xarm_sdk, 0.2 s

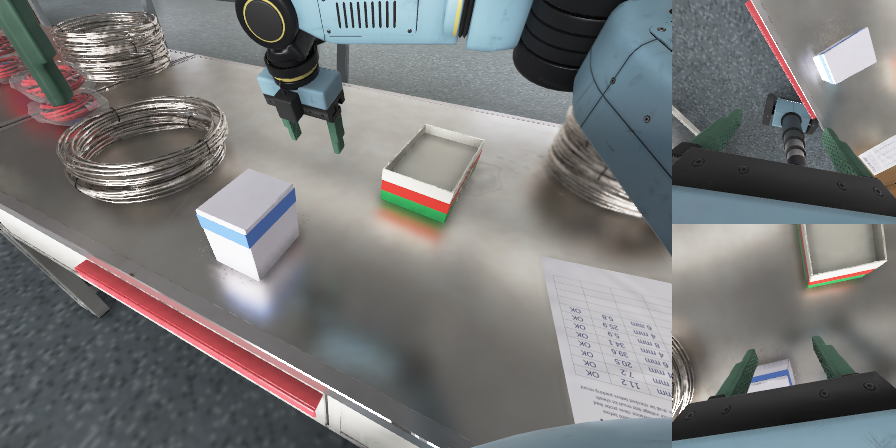R 560 -137 192, 22 -24 -95, -75 -67 0, 76. L 385 162 368, 0 0 -100, 0 -100 0, 110. Camera 99 -25 456, 68 -22 -70, -31 -95 0
right.set_servo_cartesian([560.2, -137.5, 192.3, -179.9, -18.8, -48.3])
right.set_gripper_position(589)
left.set_servo_cartesian([384.8, 162.0, 368.2, 179.9, -0.2, 0.1])
left.set_gripper_position(850)

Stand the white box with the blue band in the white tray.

right.set_servo_cartesian([547.1, -86.5, 200.6, -180.0, -15.4, -47.2])
right.set_gripper_position(676)
left.set_servo_cartesian([383.5, 163.1, 368.8, 180.0, 0.0, 0.1])
